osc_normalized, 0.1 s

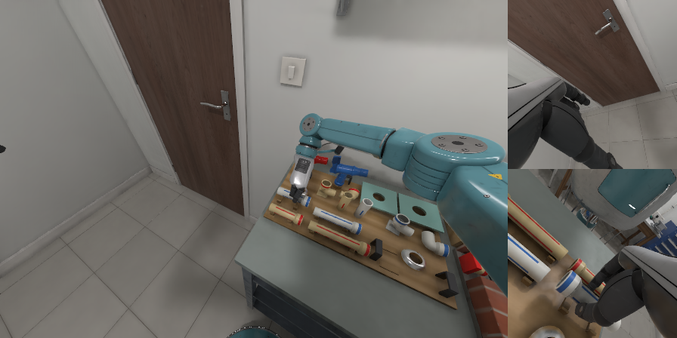R 500 -142 65, 1 0 -100, -87 49 -1, 12, tips 15 28 124, 15 64 126, 7 45 63. L 341 454 335, 0 0 -100, -100 0 0, 72, tips 15 12 123, 15 -105 124, 6 -43 75. Base. Head 0 43. Camera 154 0 509, 73 0 -68, 0 -100 0

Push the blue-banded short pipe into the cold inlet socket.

[-0.014, -0.108, 0.072, 0.000, 0.000, 0.000, 1.00, 0.000, 0.000, 0.000, 0.000, 0.000, 0.000, 0.000, 0.000, 0.000, 0.000, 0.000, 0.000, 0.000, 0.000, 0.000, -0.49, 0.000, 0.000, 0.000, 0.000, 0.000, 0.000, 0.000, 0.000, 0.000, 0.000, 0.000, 0.000, 0.000, 0.000]
